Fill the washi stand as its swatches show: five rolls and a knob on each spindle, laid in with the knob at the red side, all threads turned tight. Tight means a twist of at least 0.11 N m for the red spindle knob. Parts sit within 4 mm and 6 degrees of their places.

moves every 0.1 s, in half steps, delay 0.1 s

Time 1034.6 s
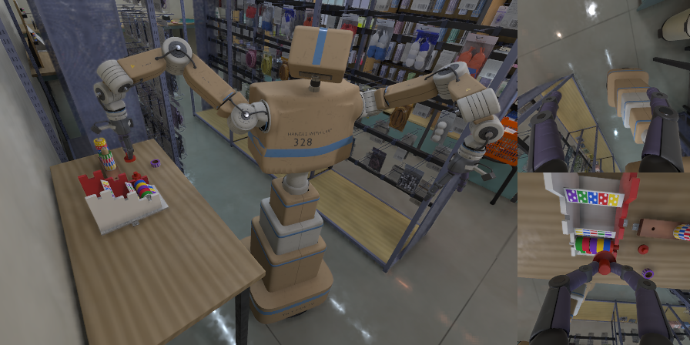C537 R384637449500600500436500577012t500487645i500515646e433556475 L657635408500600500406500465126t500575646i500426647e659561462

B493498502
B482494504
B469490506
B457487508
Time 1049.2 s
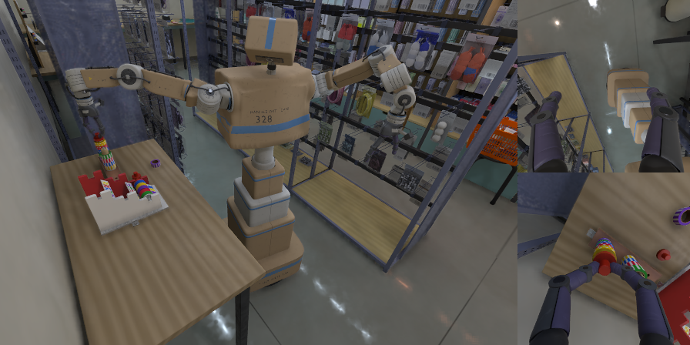C537 R321652509499600500590501456012t500487645i500515646e382583500 L625635462500600500410500457126t500575646i500426647e623561516

R501506502499618498500e499508496
R501506502499616498500e500504497
R500506500500614500500e500502497
R500506500500614500500e500502497
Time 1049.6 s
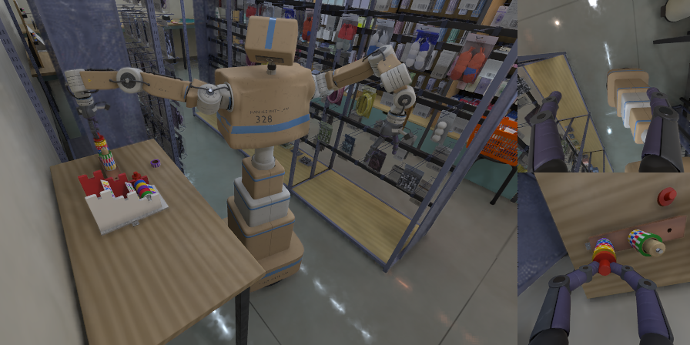C537 R321652509500600500528500404012t500487645i500515646e381586499 L625635462500600500410500457126t500575646i500426647e623561516

R500506500499618498500e500502500
R500506500499616498500e498504501
R500506500500616500500e499504498
R500506500500614500500e499504498
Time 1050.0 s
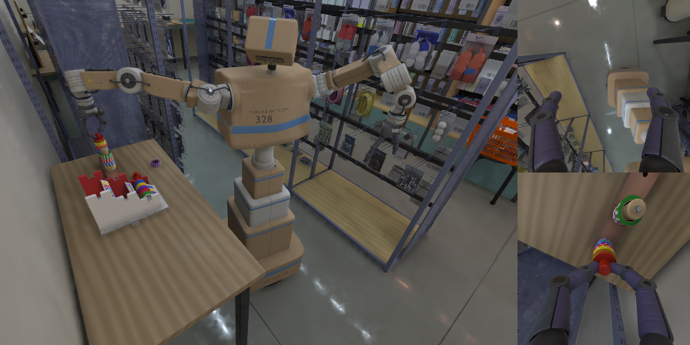C537 R322653509500600500448501415012t500487645i500515646e381585499 L625635462500600500410500457126t500575646i500426647e623561516

R498506501498618501500e498506501
R498506501498610501500e500502503
R498506501500588500500e500500503
R498506501500558500500
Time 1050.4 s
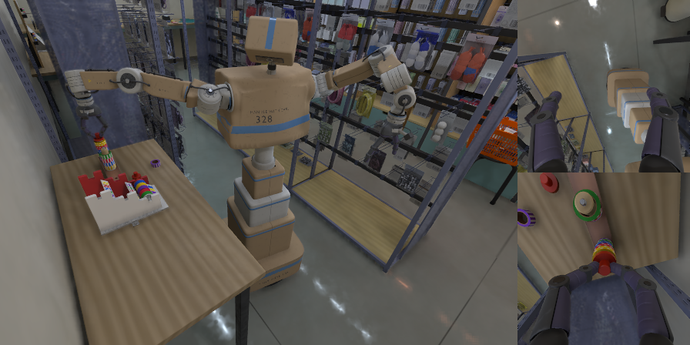C537 R322653509500600500402500479012t500487645i500515646e381586499 L625635462500600500410500457126t500575646i500426647e623561516

R498506501498528501500
hold
hold
R498502501t500515493i500477490
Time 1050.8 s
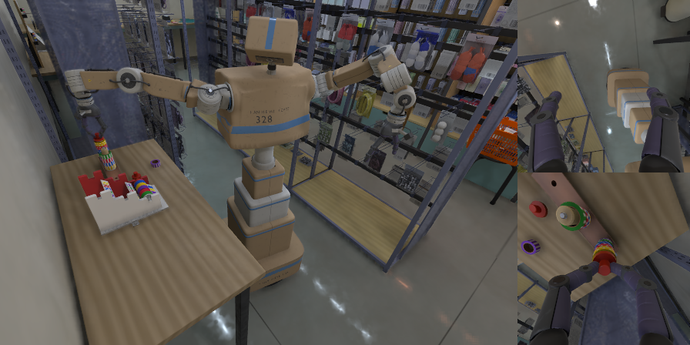C537 R322653509500600500400500506012t500487645i500515646e381586499 L625635462500600500410500457126t500575646i500426647e622561516

R498498501t500505498i500492497
R498498501500500500500t500499500i500501500
R500496503500498500500t500497500i500503500
R500494503500484500500t500495500i500505500
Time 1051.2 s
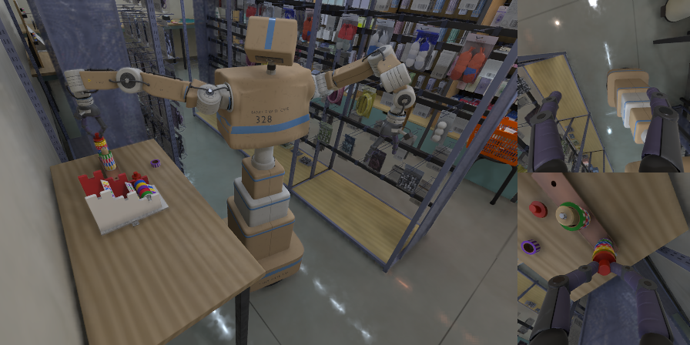C537 R321652508500600500400500506014t500486645i500516646e381585499 L625635462500600500409500457126t500575646i500426647e622561516

R500492503500464500500t500492500i500506500
R501492504500432500500
R503494503500402500500
R503496503498388501500
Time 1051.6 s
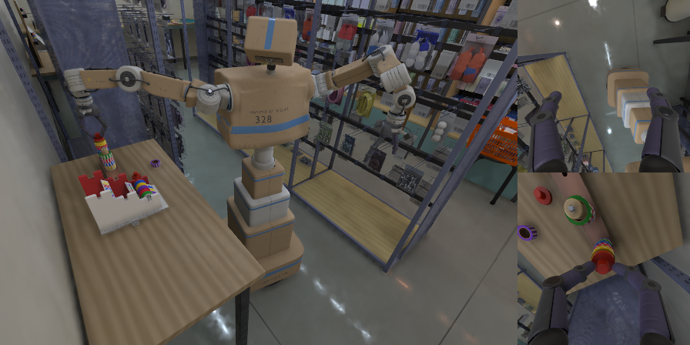C537 R321652509501600500402501479028t500478645i500522646e382583500 L625635462500600500410500457126t500575646i500426647e623561516

R501498502498384501500t500500501
R501496502500384500500
R500496503500386500500
R501498504500386500500
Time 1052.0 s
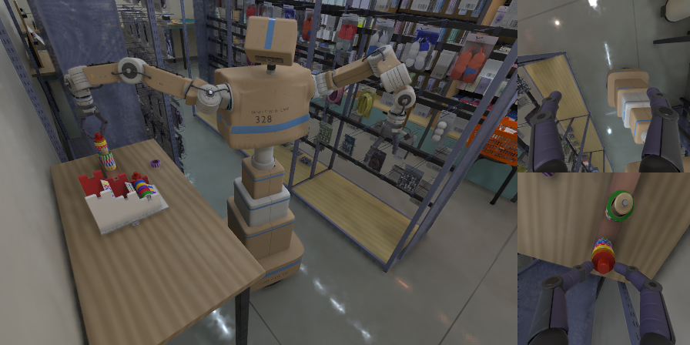C537 R321652508500600500449501414030t500477646i500523646e384577503 L625635462500600500410500457126t500575646i500426647e623561516

R503498503499386498500
R503496503500386500500
R501498502498386501500
R500496503498386501500
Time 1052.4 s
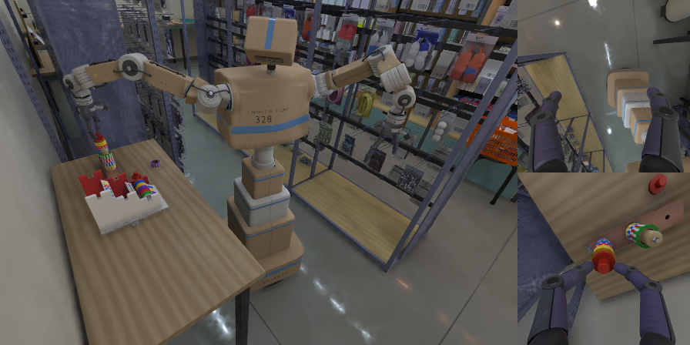C537 R321652508501600501519501402030t500477646i500523646e385573504 L625635462500600500410500457126t500575646i500426647e623561516

R501496504500386500500
R503498503500388500500
R501498502499386498500
R500498503499386498500
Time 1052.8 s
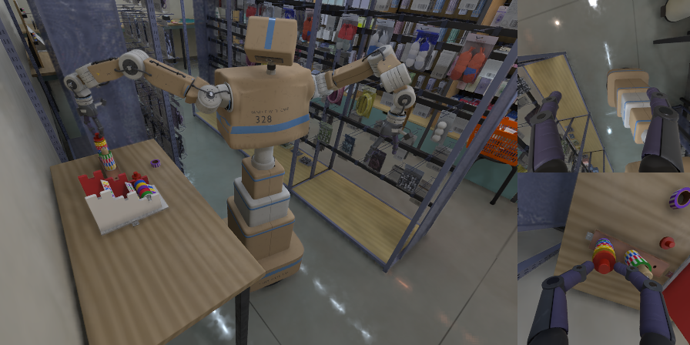C537 R321652508500600501590501457030t500477646i500523646e386571504 L625635462500600500410500457126t500575646i500426647e623561516

R500498503498386501500
R503498503498386501500e501496502
R503496503500386500500
R501496502500386500500e501498502
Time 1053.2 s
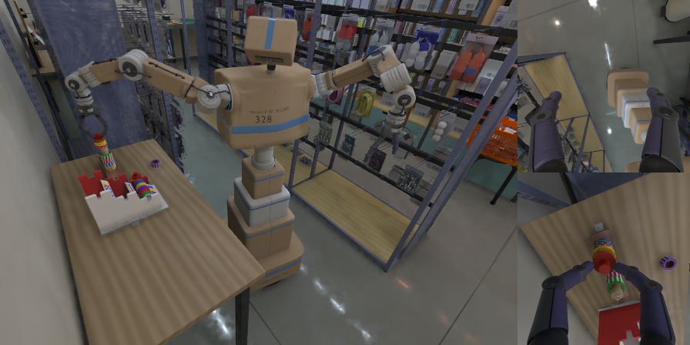C537 R321652509500600500592500538030t500477646i500523646e386572504 L625635462500600500410500457126t500575646i500426647e623561516

R500498503500386500500
R503498503499386498500
R501496504500386500500
R501498502500386500500e501498502
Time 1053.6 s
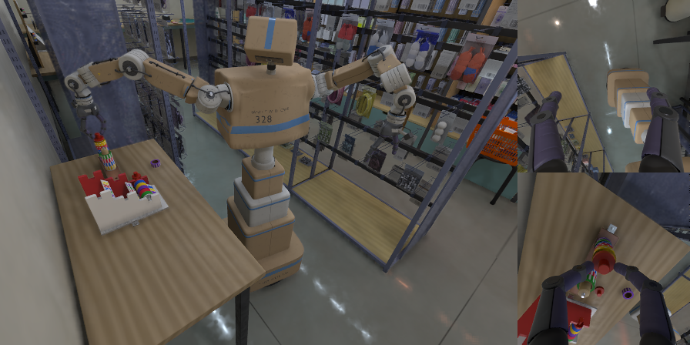C537 R321652509500600500534500594030t500477646i500523646e386572504 L625635462500600500410500457126t500575646i500426647e623561516

R501498502500390500500
R504498502499412498500
R501498504500444500500
R503498503500472500500
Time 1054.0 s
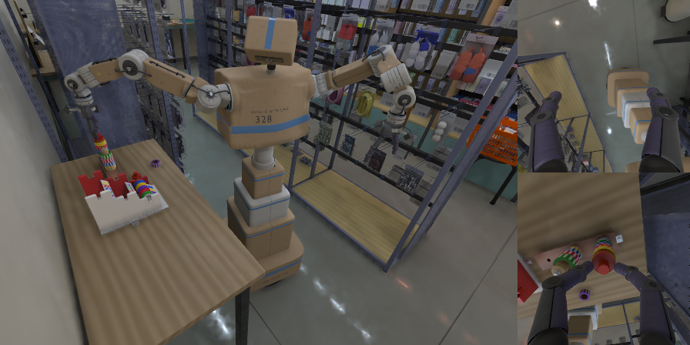C537 R321652509500600500461500592030t500477646i500523646e386572504 L625635462500600500410500457126t500575646i500426647e623561516

R503498503
hold
hold
R501498502t500506500i500496501
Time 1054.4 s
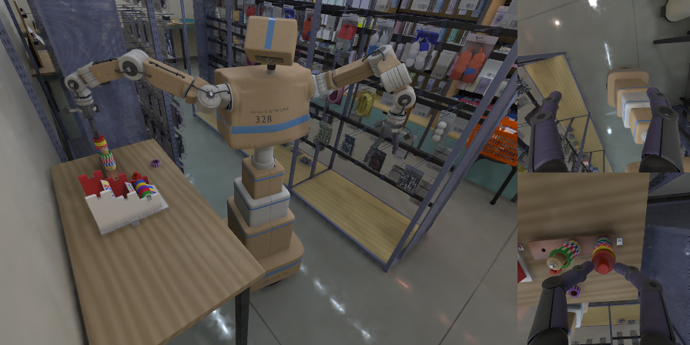C537 R321652509500600500450500587030t500477646i500523646e386572504 L625635462500600500410500457126t500575646i500426647e623561516

R501500502
Rt500506499i500495500
R501500502t500506500i500494500
R501500502t500505500i500494500
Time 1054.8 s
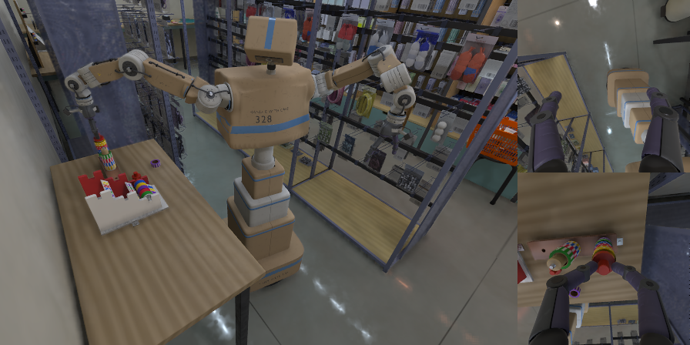C537 R321652508500600500450500587019t500483646i500519647e385572504 L625635462500600500410500457126t500575646i500426647e623561516

R501502504498504501500t500502500i500495500
R501506504498516501500t500505498i500493497
R500510503499536498500t500513494i500482492
R500510503499570498500t500521490i500472486
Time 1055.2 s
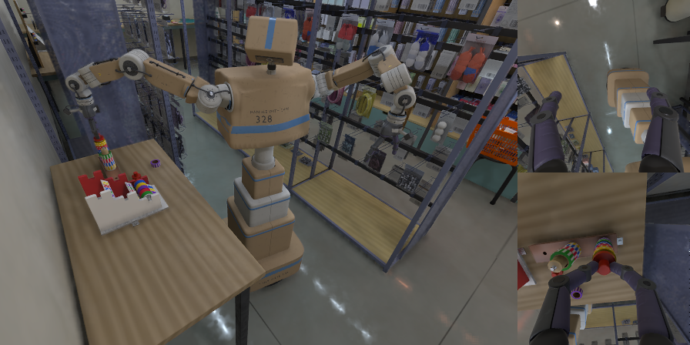C537 R321652508499600499457500590014t500485646i500516647e386572504 L625635462500600500410500457126t500575646i500426647e623561516

R500510503500598500500t500522489i500470484
R501508502500612500500
R501508502502618499500i500471485
R500508503502616499500e493518498
